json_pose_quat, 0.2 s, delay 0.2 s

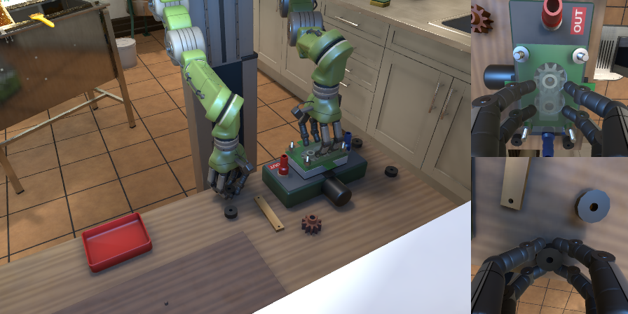R 427 -229 877, 0 0 -100, 26 -97 0, 7, tips 19 -12 145, 18 12 145, -18 12 145, -18 -10 145. L 487 4 980, 0 0 -100, -100 -1 0, 34, tips 18 25 146, 18 -25 146, -18 -25 146, -18 25 146. Base. Camera 1087 -517 1548, -71 34 -61, 45 89 -3
{"right": {"position": [0.427, -0.229, 0.877], "rotation": [0.001, 0.992, 0.129, -0.001], "gripper": 0.007, "thumb": [0.019, -0.012, 0.145], "index": [0.018, 0.012, 0.145], "middle": [-0.018, 0.012, 0.145], "ring": [-0.018, -0.010, 0.145]}, "left": {"position": [0.487, 0.004, 0.980], "rotation": [0.003, 0.709, -0.705, -0.001], "gripper": 0.034, "thumb": [0.018, 0.025, 0.146], "index": [0.018, -0.025, 0.146], "middle": [-0.018, -0.025, 0.146], "ring": [-0.018, 0.025, 0.146]}, "base": [0.000, 0.000, 0.000]}

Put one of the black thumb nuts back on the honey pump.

{"right": {"position": [0.427, -0.229, 0.882], "gripper": 0.000, "thumb": [0.018, -0.005, 0.142], "index": [0.018, 0.002, 0.141], "middle": [-0.018, 0.002, 0.141], "ring": [-0.018, -0.001, 0.141]}, "left": {"position": [0.487, 0.004, 0.986], "thumb": [0.018, 0.024, 0.146], "ring": [-0.018, 0.026, 0.146]}}
